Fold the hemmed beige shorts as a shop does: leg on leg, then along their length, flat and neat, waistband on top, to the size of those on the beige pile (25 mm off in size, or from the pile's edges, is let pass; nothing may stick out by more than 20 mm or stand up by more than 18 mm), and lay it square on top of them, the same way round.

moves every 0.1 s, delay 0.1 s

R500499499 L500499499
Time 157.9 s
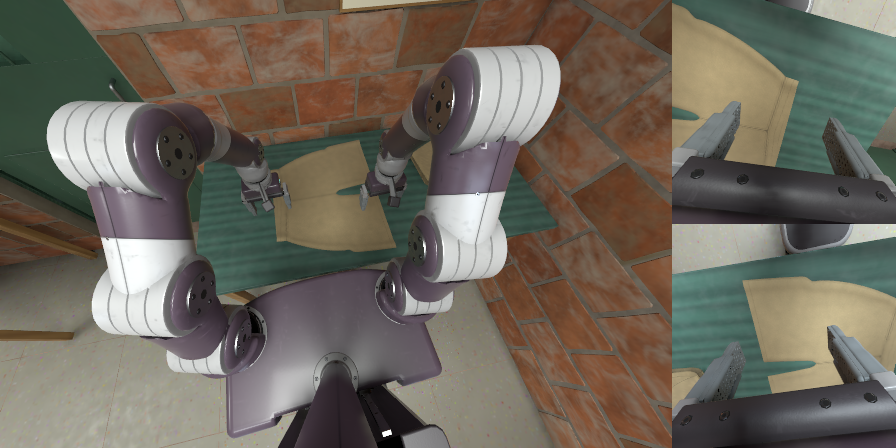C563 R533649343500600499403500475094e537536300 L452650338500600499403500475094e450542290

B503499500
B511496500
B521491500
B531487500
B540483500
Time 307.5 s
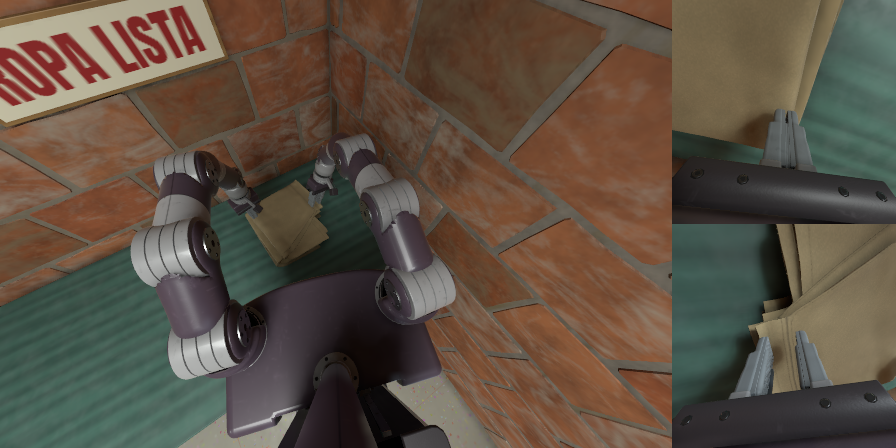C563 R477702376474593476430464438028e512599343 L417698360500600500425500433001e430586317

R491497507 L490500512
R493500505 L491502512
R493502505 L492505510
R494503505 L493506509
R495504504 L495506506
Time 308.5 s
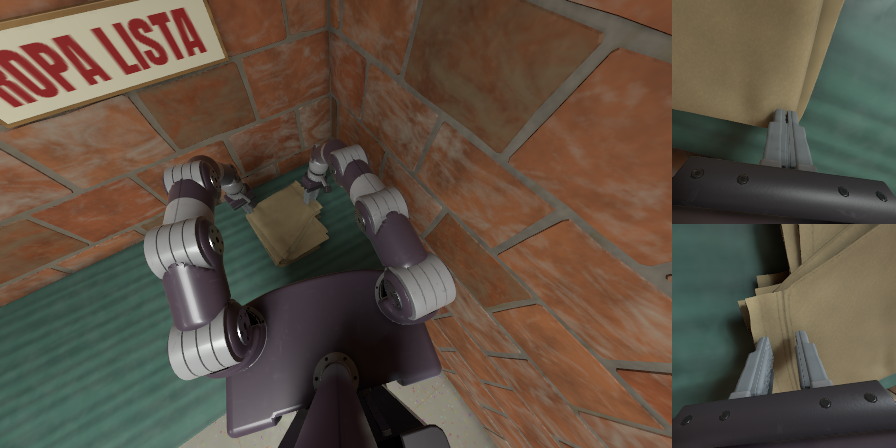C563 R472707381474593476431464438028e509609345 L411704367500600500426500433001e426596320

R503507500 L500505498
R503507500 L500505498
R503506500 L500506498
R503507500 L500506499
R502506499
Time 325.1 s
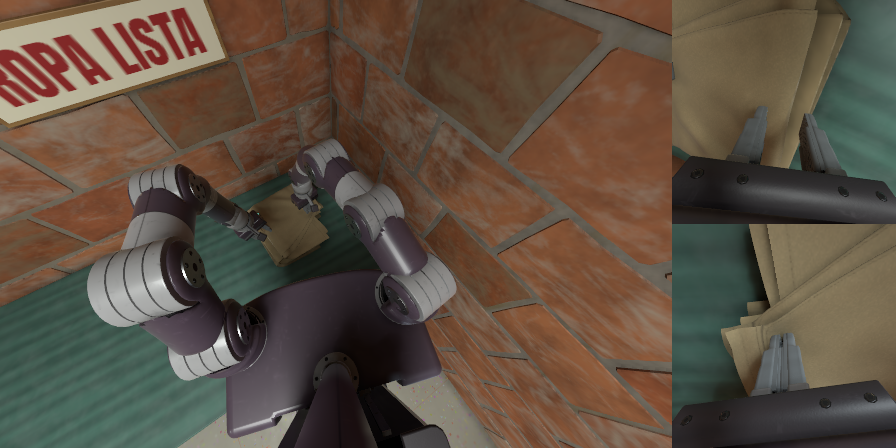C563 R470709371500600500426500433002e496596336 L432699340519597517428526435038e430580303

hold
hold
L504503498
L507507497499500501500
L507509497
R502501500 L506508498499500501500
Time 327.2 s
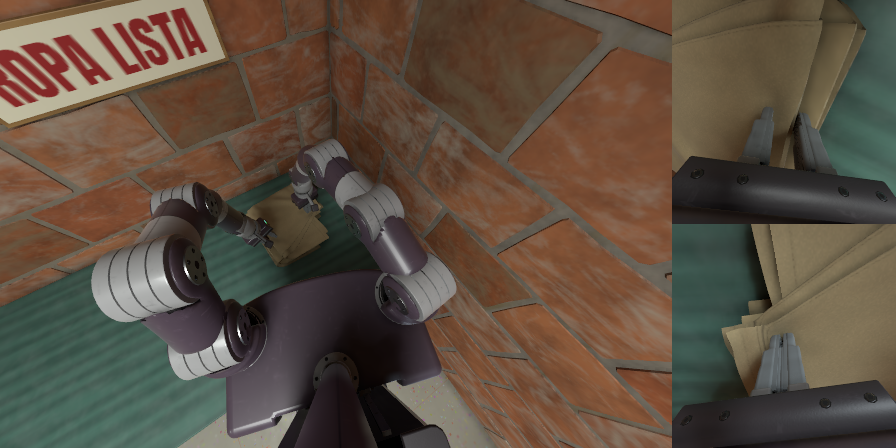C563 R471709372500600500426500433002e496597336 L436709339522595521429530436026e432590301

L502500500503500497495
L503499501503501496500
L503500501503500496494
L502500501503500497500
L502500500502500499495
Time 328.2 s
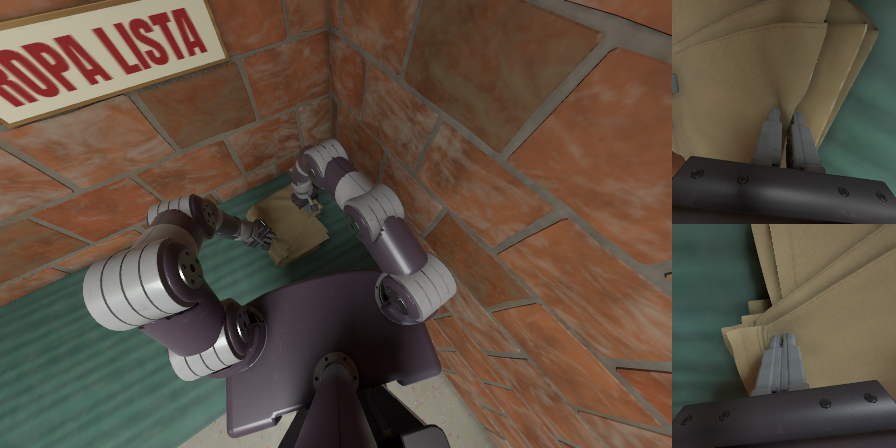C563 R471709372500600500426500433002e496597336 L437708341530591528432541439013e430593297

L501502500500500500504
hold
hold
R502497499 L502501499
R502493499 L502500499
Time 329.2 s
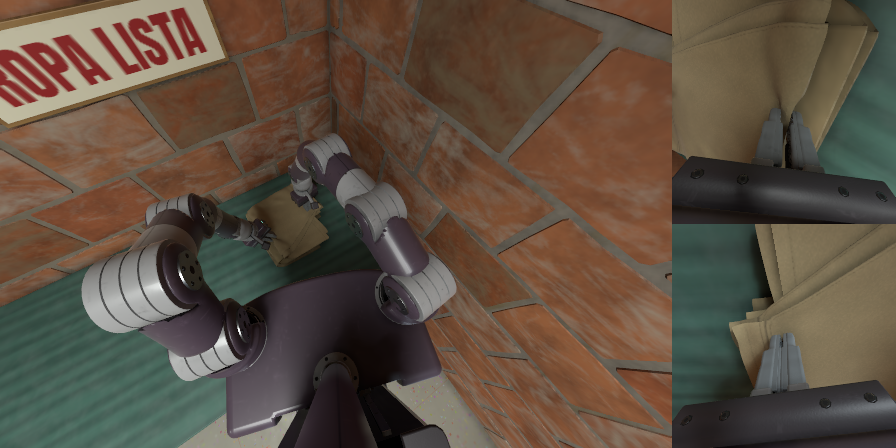C563 R471704371500600500426500433002e496592335 L437707340530591528432541439011e430592296

R502489499 L499499498500501500500
R502491499 L498500498
R502492500 L497500498500501501500
L497500498
L497500497500501501500
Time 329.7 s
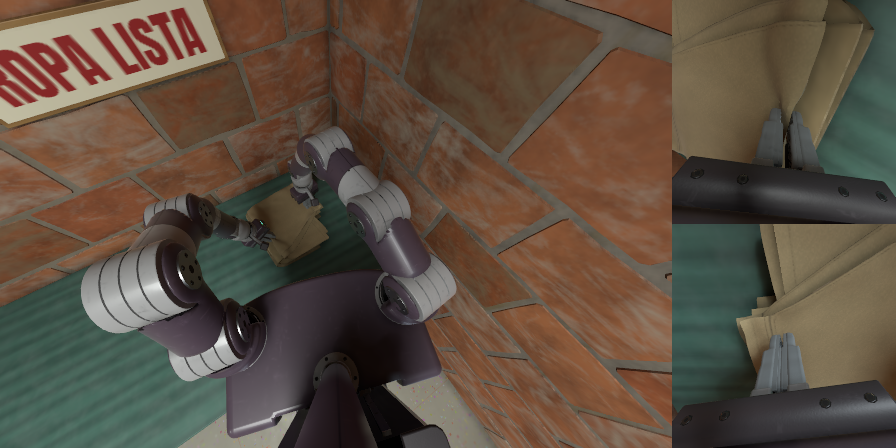C563 R472699371500600500426500433002e497587334 L436707340531591527432541440010e430592296

L496500497
L495500497499501500500
L496500497
L496500497500501500500
L496499497
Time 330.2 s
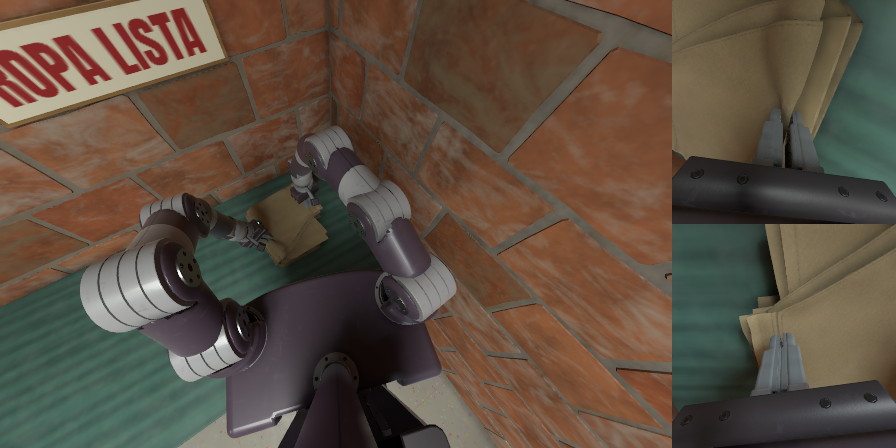C563 R472699371500600500426500433002e497587334 L434707339531591526431541441011e428592296

L497499497500501501500
L498500497
L498500498
hold
hold
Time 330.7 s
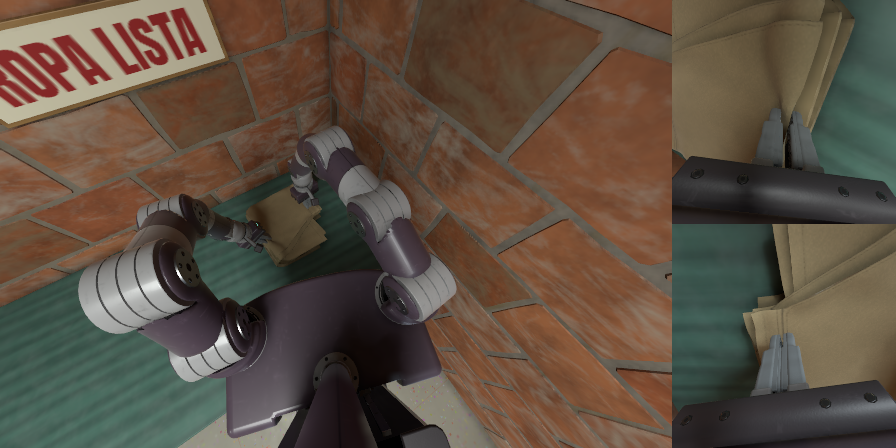C563 R472699371500600500426500433002e497587334 L433707338531591526430541442011e427592295

L500500498
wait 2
L499499498
hold
L498500497
L497501497
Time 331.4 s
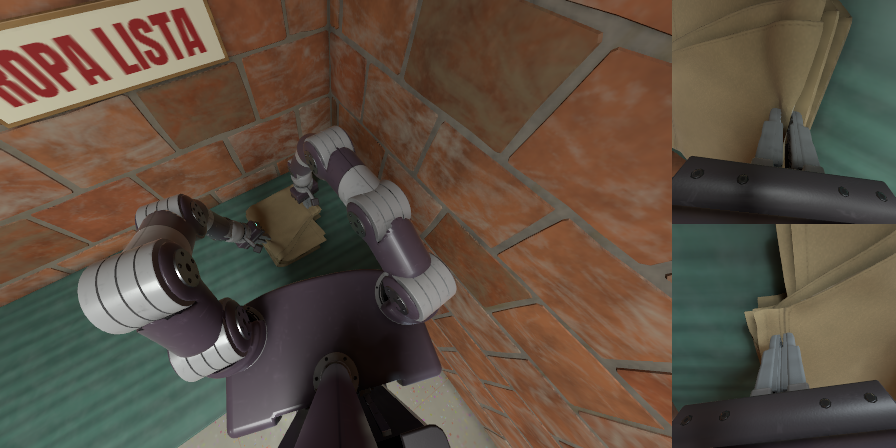C563 R472699371500600500426500433002e497587334 L432707338531591526430541442010e427592295

L497501497
L498501497
L498502497
L498502497
hold
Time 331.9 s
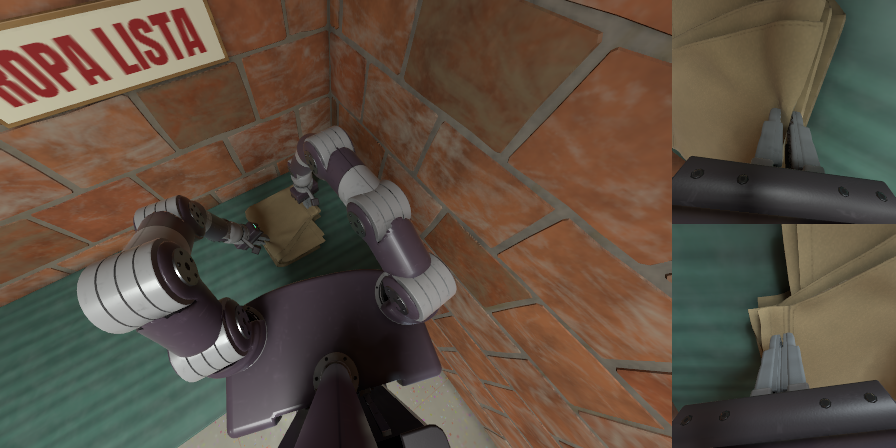C563 R472699371500600500426500433002e497587334 L431708337532591527430541442011e426592295

hold
hold
L499500498498501502510
L499500498497501504513
L499501498495500506500
L499500498494500507507
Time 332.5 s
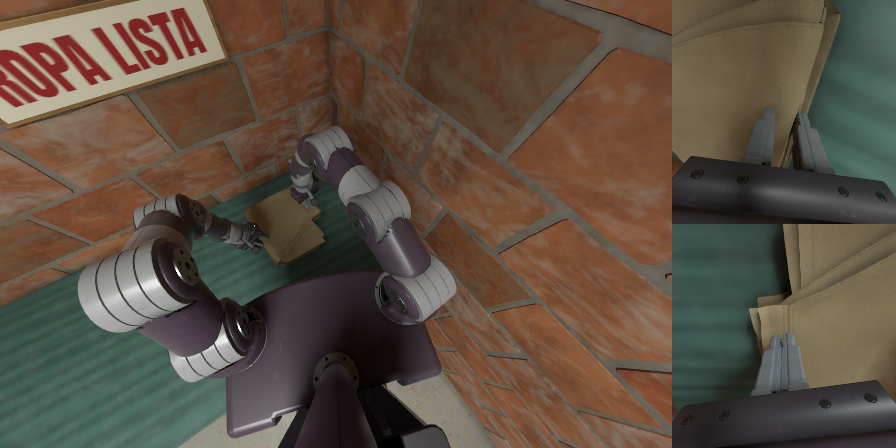C563 R472699371500600500426500433002e497587334 L430708337530592524428538442024e426592296

L498499497494500507500
R501499499 L498499497495500507507
L498499497495500508500
L498498497495500507500
L499494498496500505500
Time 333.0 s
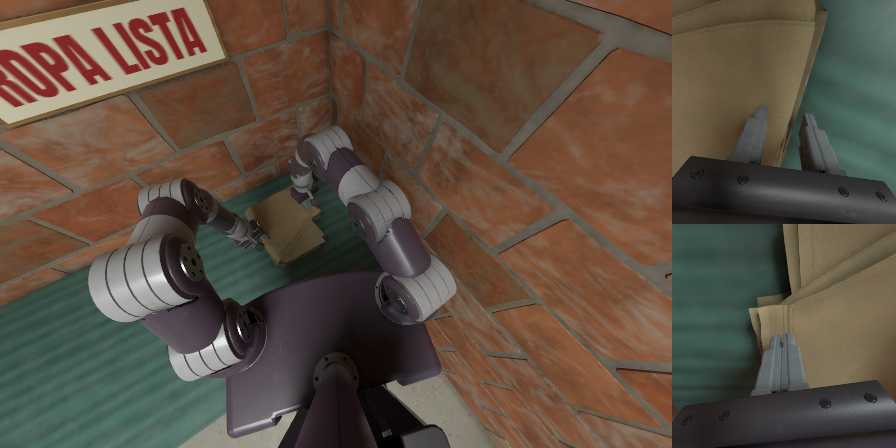C563 R472699371500600500426500433002e497587334 L429708335517597514424522438038e428587302

L500490499497500504500
L500488499498500503500
L500488499498500503500
L500489500497500503500
L501490501497500503493
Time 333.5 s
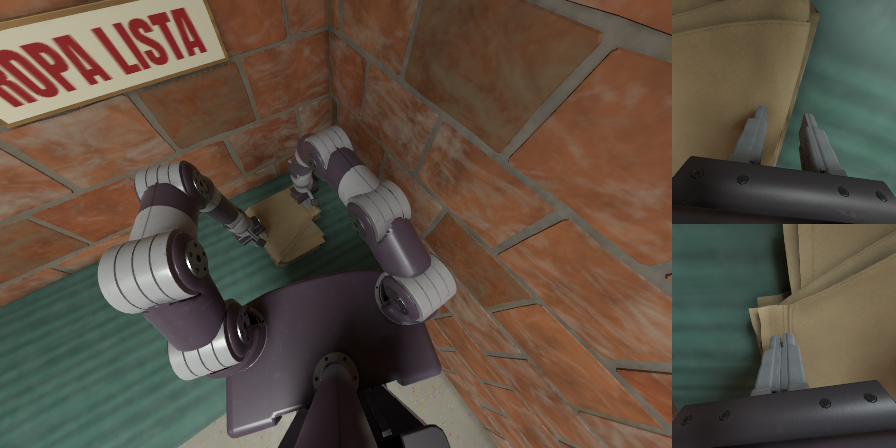C563 R472699371500600500426500433002e497587334 L428703335510599509423513437038e430581307

L500491504497500503500
L499491507497500503494
L497491509497500503495
L495491511498500504494
L495491512498500504494
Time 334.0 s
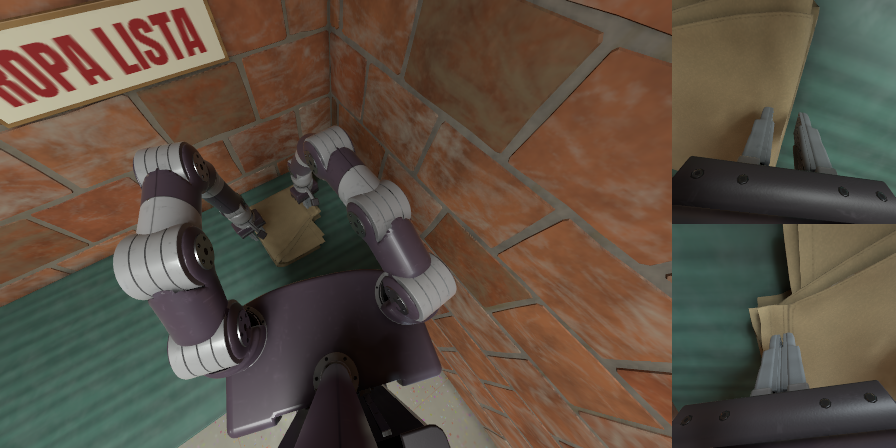C563 R472699371500600500426500433002e497587334 L427699338504600503423505437026e431576312

L495492513498500503500
L497495508
hold
L500499499
hold
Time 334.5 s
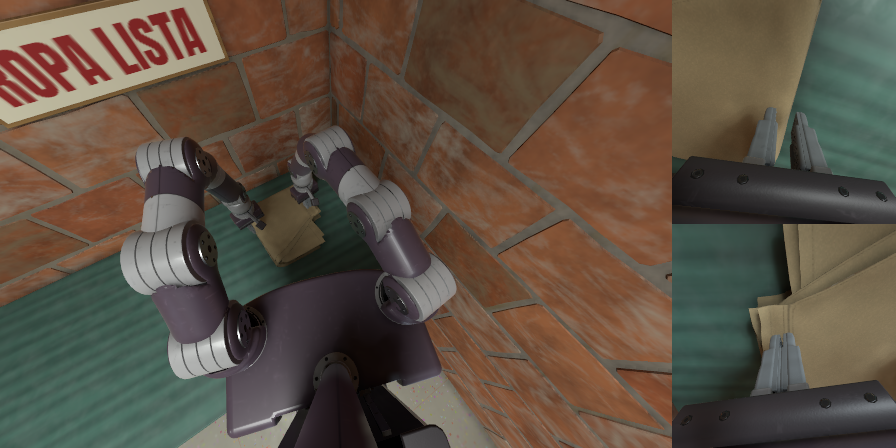C563 R472699371500600500426500433002e497587334 L425696343500600500422500437020e432575314

hold
hold
R504499499
R508499499
R511499499
R513499499
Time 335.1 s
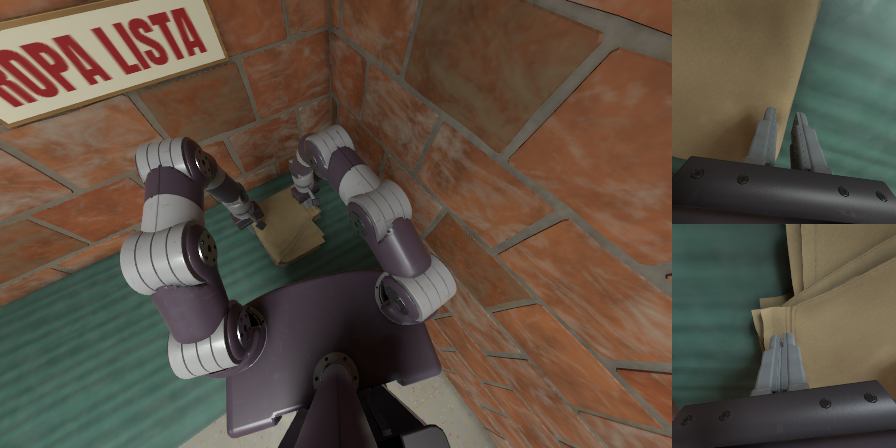C563 R473699371500600500426500433002e498586334 L425696343500600500423500437020e432575314

R514499499
R514499499
R512499499
R510500499
hold
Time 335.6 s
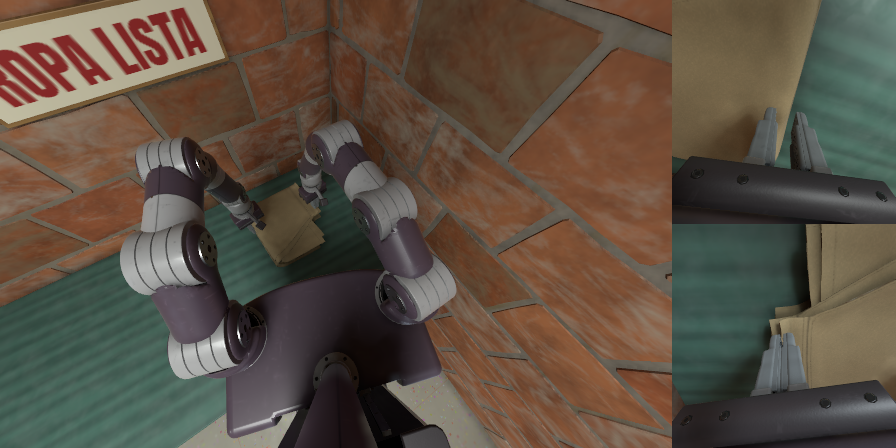C563 R480699371500600500426500433002e502584335 L425696343500600500423500437020e432575314

hold
hold
hold
R502492499500500500509 L500492498500500500507
R504485499500500500521 L499485497500500500518
R506481498 L497480495
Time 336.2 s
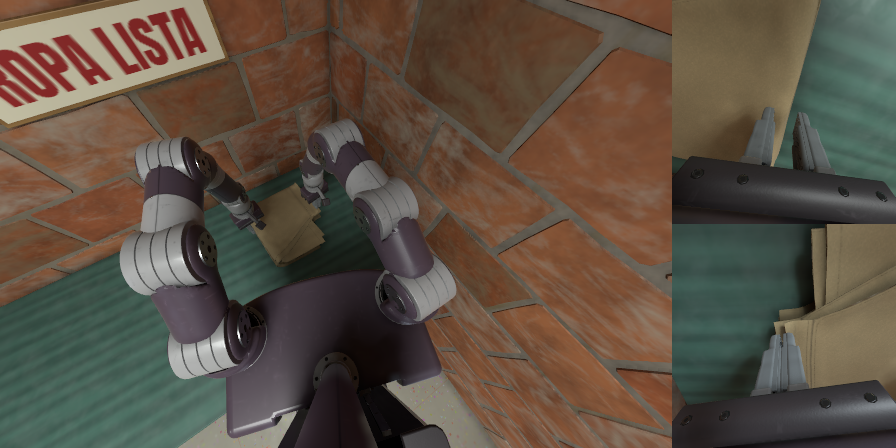C563 R481698371500600500426500433010e503583335 L425695343500600500423500437027e432574313

R507480497500500500515 L496479492500500500512
R509478497 L495478490
R510478497500500500513 L493479488499500501510
R512480496500502500500 L491481486
R514481495500504499511 L490482484500500500508
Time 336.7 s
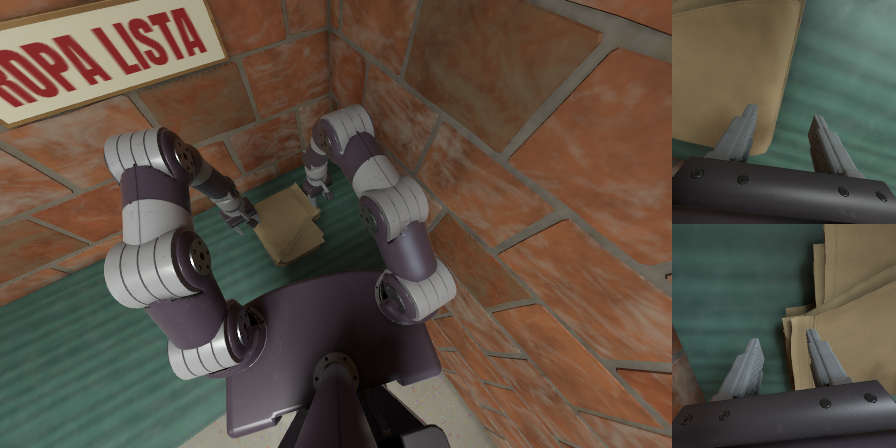C563 R485687370499600500426500433051e506573333 L422684339500600500422500437060e431565307

R516482494500506499500 L488483480500501500500
R517482493499507500510 L487484476499502500508
R520483491499507500500 L485486473
R521485490500507500509 L484487471500501500508
R522487490500507500500 L483489469500501500500
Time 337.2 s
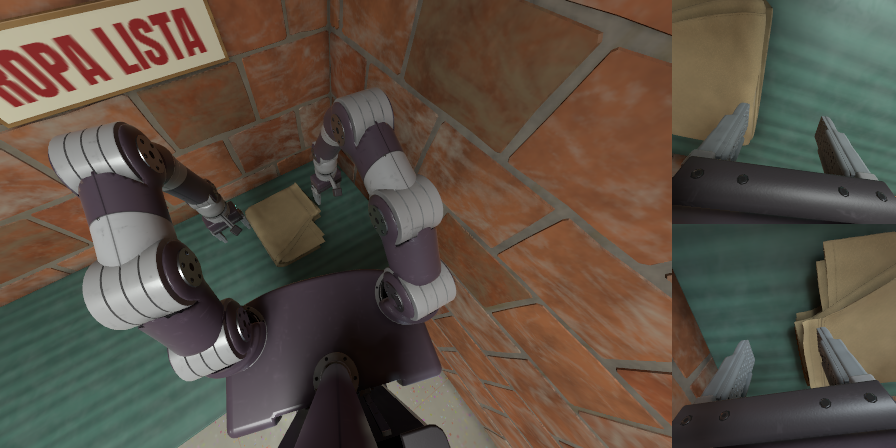C563 R493677367500600500419500442072e512563329 L415675328500600500421500438076e428556298

R522488490500507500508 L483490467499502501506
R522490489499507499500 L483492468
R521493489499506499505 L483494470499501501504
R519495490500505500500 L485497472499501500500
R516496492500504500500 L488498476
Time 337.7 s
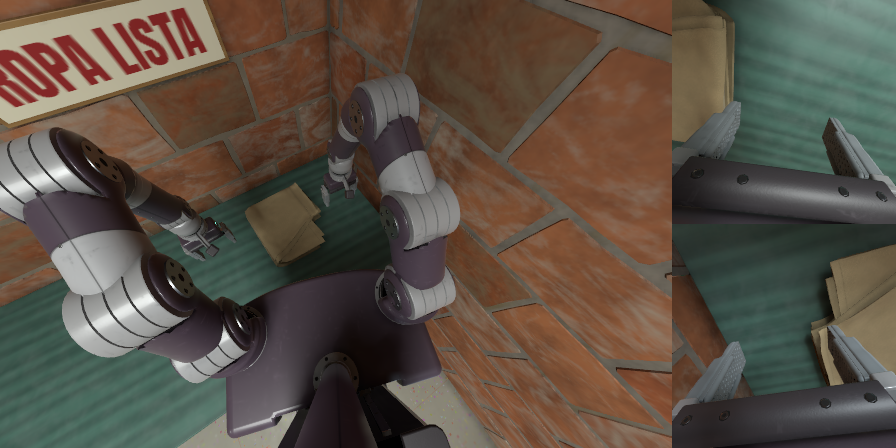C563 R505672362500600500412500452094e519556325 L406671312500600501420500440094e423550287

R510497495 L493499485
hold
hold
hold
hold
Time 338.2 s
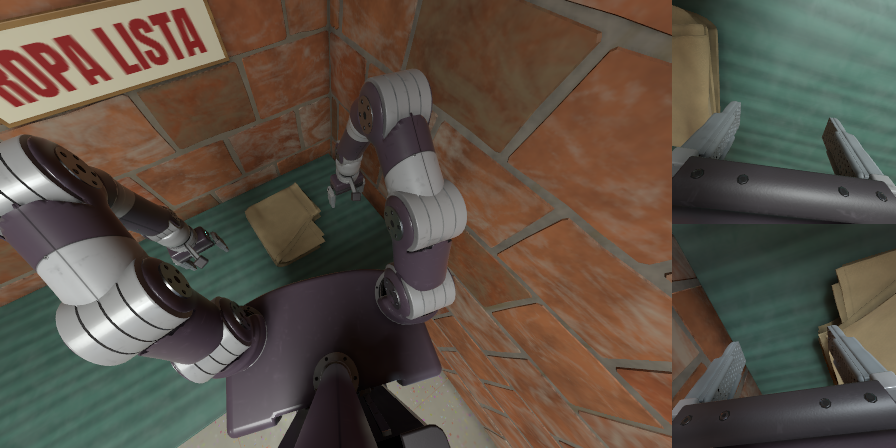C563 R509671361500600500410500456094e522554324 L402670306500600500419500441094e420549283

hold
hold
hold
hold
hold
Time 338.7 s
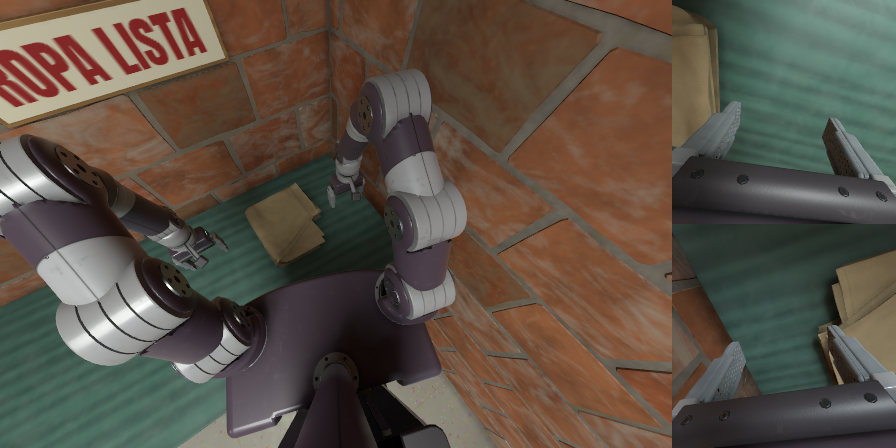C563 R509671361500600500410500456094e522554324 L402670306500600500419500441094e420549283

hold
hold
hold
hold
hold
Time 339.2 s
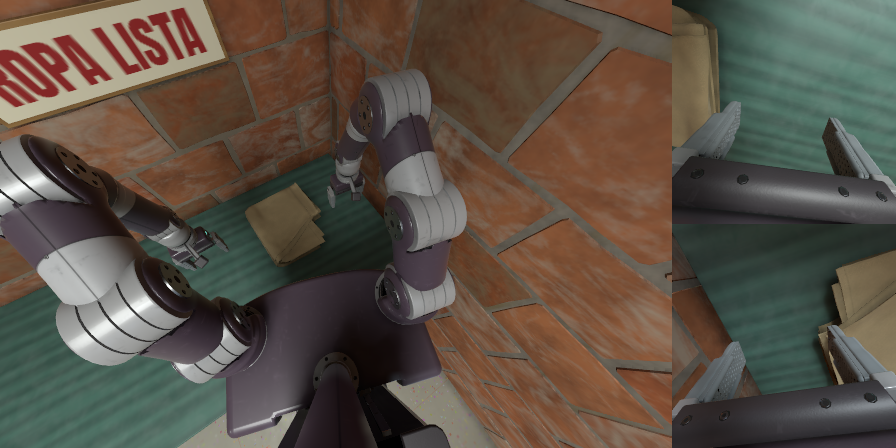C563 R509671361500600500410500456094e522554324 L402670306500600500419500441094e420549283

done
